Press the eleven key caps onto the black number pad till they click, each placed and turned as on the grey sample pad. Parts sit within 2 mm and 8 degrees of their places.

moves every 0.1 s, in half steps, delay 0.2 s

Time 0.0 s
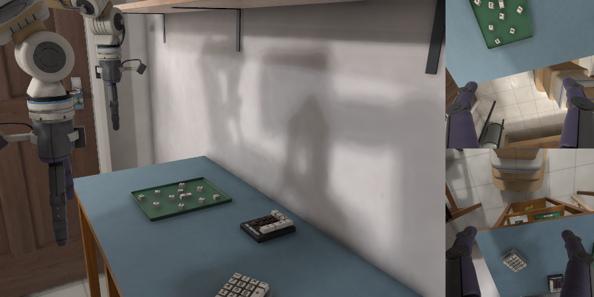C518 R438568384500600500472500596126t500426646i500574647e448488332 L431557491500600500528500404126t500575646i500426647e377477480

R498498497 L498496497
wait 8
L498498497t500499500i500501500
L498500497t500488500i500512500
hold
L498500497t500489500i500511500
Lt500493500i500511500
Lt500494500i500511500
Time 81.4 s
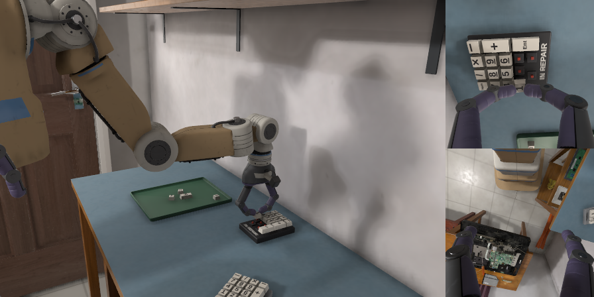C518 R426544340500600500572500569126t500426646i500574647e385467307 L523619475500600500411500454009t500513630i500488631e461562447

Lt500498499i500503499
L496498501t500501500i500499500
Lt500503500i500496500
Lt500504500
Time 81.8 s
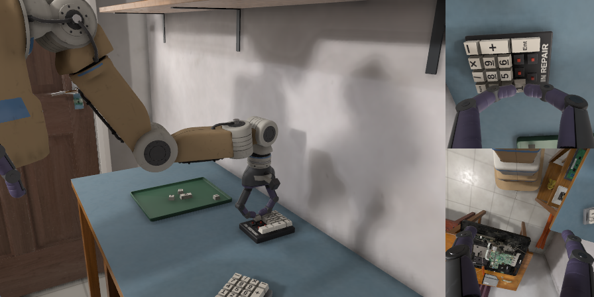C518 R426544340500600500572500569126t500426646i500574647e385467307 L523620475500600500411500455009t500514630i500488631e461562447

Li500496501
Li500497501
Li500497501
L498496500t500498500i500499501
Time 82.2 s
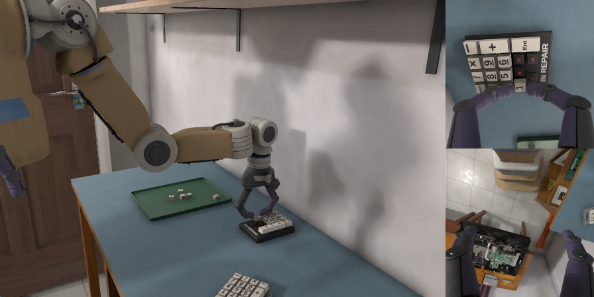C518 R426544340500600500572500569126t500426646i500574647e385467307 L523620475500600500411500454016t500518630i500485630e461562447

L498492500t500496499i500503499
L496488501t500494498i500507497
L496488501t500494497i500510495
Lt500494497i500509495
Lt500498502i500502503
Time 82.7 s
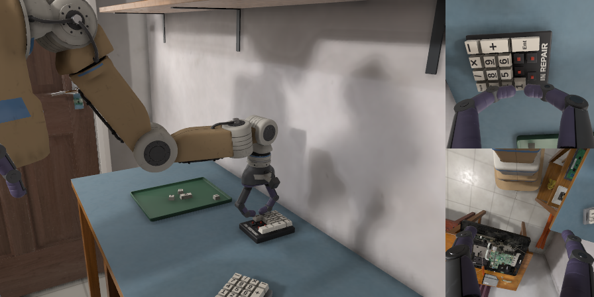C518 R426544340500600500572500569126t500426646i500574647e385467307 L523619475500600500411500454008t500513629i500489629e461562447

Lt500499503i500500505
Lt500499503i500500504
Lt500496501i500503501
Lt500495500
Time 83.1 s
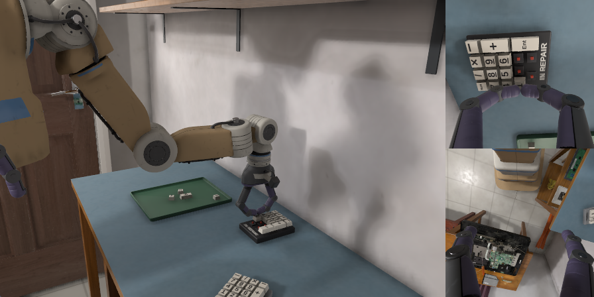C518 R426544340500600500572500569126t500426646i500574647e385467307 L523619475500600500411500454000t500509630i500493630e461562447

Lt500498498i500504498
L498502500t500498498i500505497
L498510498
L498514498i500504498
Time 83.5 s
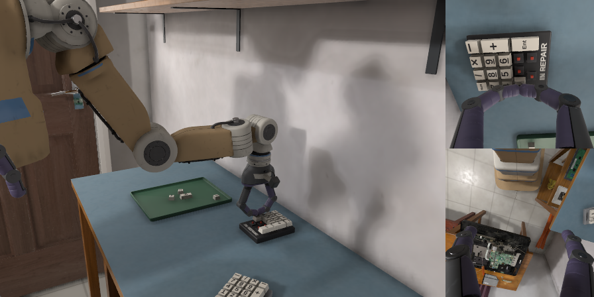C518 R426544340500600500572500569126t500426646i500574647e385467307 L523619475500600500411500454000t500507630i500494631e461562447

L496514499t500497499i500505498
L496514499t500495498i500509496
L496512499t500493497i500511494
hold
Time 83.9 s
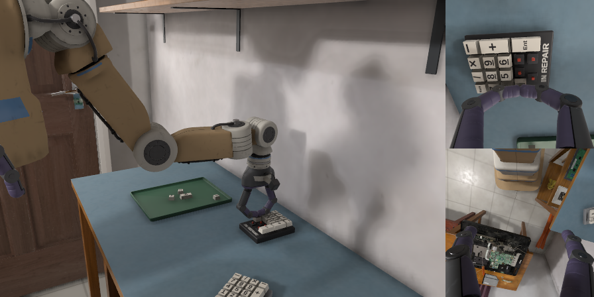C518 R425544340500600500572500569126t500426646i500574647e385467307 L523621475501600500411501454000t500507629i500495629e462562447

Li500511495
L496508501t500494498
L496494501t500497499i500507498
L494478501t500503501i500498501
L485470508500494500500t500511502i500489501
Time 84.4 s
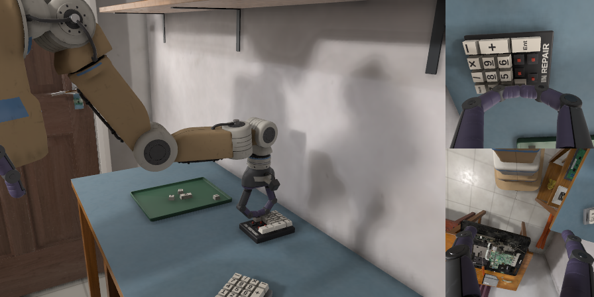C518 R426544340500600500572500569126t500426646i500574647e385467307 L523621475501600500411501454000t500506628i500495628e462562447

L471470522500484500500t500510502i500488501
L446476544500470500500t500507501
L424482563500456500500
L407488582500444500500
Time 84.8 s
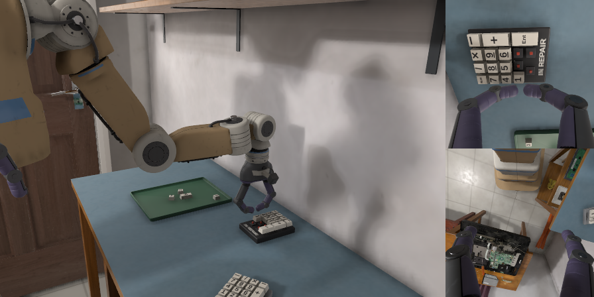C518 R426544340500600500572500569126t500426646i500574647e385467307 L521617477500600500413500450011t500515630i500488630e460562448

L396494596500436502500
L391496600500432502500
L387498601500430502500
L387498601500432502500
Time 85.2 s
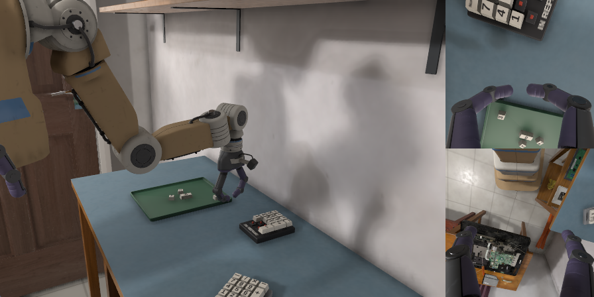C518 R426544340500600500572500569126t500426646i500574647e385467307 L504615493501600500437500423018t500517630i500483631e450565453

L391500598500434502500
L400504591500438502500
L416510577502448502500
L439514553502462502500
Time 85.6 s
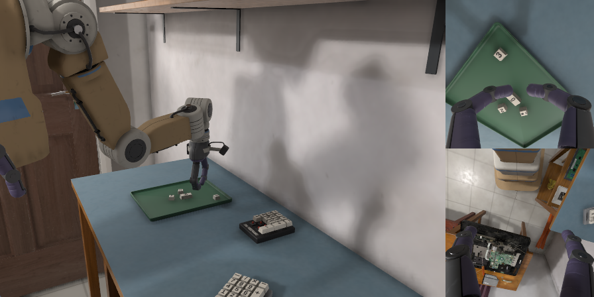C518 R426544340500600500572500569126t500426646i500574647e385467307 L481615513501600499480499402018t500518630i500483631e443564460

L460516534502476502500
L480510515
L493502505502496500500
hold
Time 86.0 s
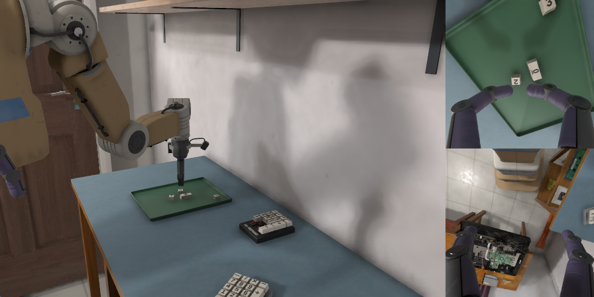C518 R426544340500600500572500569126t500426646i500574647e385467307 L468618525500600499509499400018t500518630i500483631e441562465

L498498500500500500500
hold
hold
L500512500
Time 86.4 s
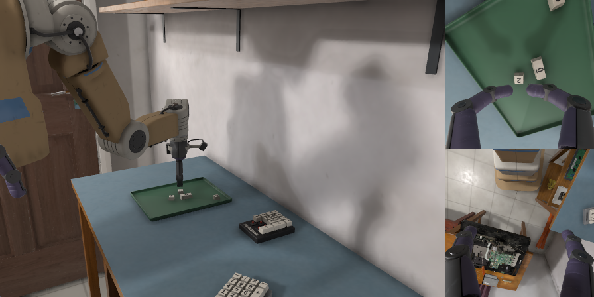C518 R426544340500600500572500569126t500426646i500574647e385467307 L467619526500600500510500401018t500518630i500483631e441562466

L500526500
L500530498
L498522498
L498512500
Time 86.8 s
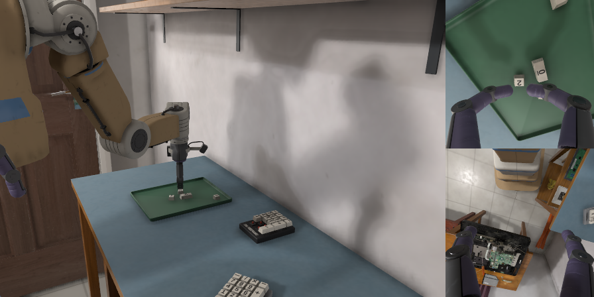C518 R426544340500600500572500569126t500426646i500574647e385467307 L467622526500600500510500401018t500518630i500483631e443562465

L496504501t500493500i500505500
hold
Li500505500
Lt500501499i500501499
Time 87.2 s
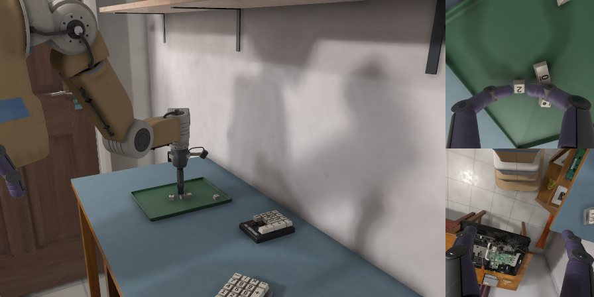C518 R426544340500600500572500569126t500426646i500574647e385467307 L468625526500600500510500401016t500516631i500484631e444562465

Lt500498498i500505497
Lt500498497i500506496
Lt500497498i500505498
Li500506497
Lt500496498i500507497
Lt500495497
Li500508496
L500494498500502500500
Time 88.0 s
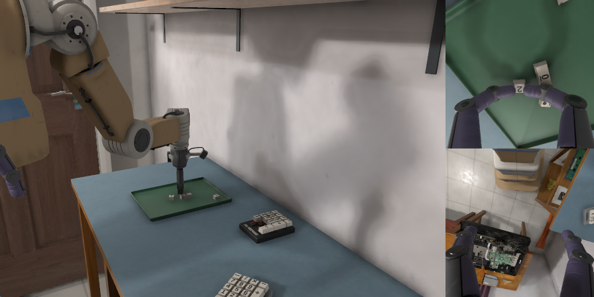C518 R426544340500600500572500569126t500426646i500574647e385467307 L467625526500600500510500401010t500513630i500487630e444562465

L505474493500510500500t500493496i500510495
L514452484500522500500
L528446470500542500500i500511494
L542456456500562500500
